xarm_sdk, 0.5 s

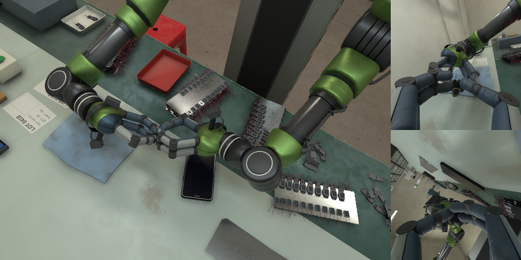R 403 -63 90, -34 88 -34, -66 -48 -58, 0, tips 0 -11 130, 12 -1 127, -12 11 132. L 394 -61 117, 43 -90 -2, -84 -39 -37, 11, tips 0 15 130, 12 -14 130, -12 -14 131. Camera 637 151 621, -49 -25 -84, -56 82 9
right.set_servo_cartesian([403.0, -62.7, 90.4, -120.8, 47.9, -2.9])
right.set_gripper_position(0)
right.move_thumb(0.0, -11.3, 130.1)
right.move_index(11.5, -1.1, 127.0)
right.move_middle(-11.5, 10.7, 131.9)
left.set_servo_cartesian([393.6, -61.1, 116.6, -93.0, -68.5, -151.8])
left.set_gripper_position(77)
left.move_thumb(0.0, 14.8, 129.5)
left.move_index(11.5, -13.6, 130.4)
left.move_middle(-11.5, -13.8, 130.6)

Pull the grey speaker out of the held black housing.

right.set_servo_cartesian([403.0, -62.6, 90.5, -120.8, 47.9, -2.9])
right.move_thumb(0.0, -1.9, 124.5)
right.move_index(11.5, -1.0, 126.3)
right.move_middle(-11.5, -3.8, 122.8)
left.set_servo_cartesian([393.5, -61.0, 116.7, -92.9, -68.5, -151.8])
left.set_gripper_position(1)
left.move_thumb(0.0, 5.1, 129.6)
left.move_index(11.5, -4.2, 130.5)
left.move_middle(-11.5, -4.4, 130.7)
